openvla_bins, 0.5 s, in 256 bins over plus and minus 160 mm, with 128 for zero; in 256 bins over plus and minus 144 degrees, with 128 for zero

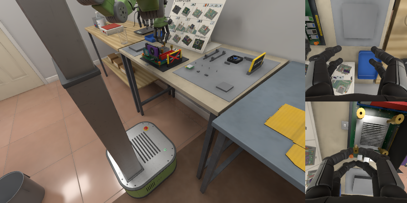R 63 -399 910, 13 74 66, -72 53 -45, 10, tips 19 -13 146, 18 13 146, -18 5 143, -18 -7 143. L -50 -554 1000, 13 74 66, -56 -50 66, 72, tips 18 44 147, 18 -44 147, -18 -44 147, -18 44 147. Base. Camera 1193, -13 -74 -66

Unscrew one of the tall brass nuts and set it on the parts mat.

124 136 119 122 94 98 0 128 128 128 129 127 128 128 128 128 128 128 128 128 128 128 128 128 128 145 128 128 128 128 128 128 128 128 128 128 128 128 128 128 128
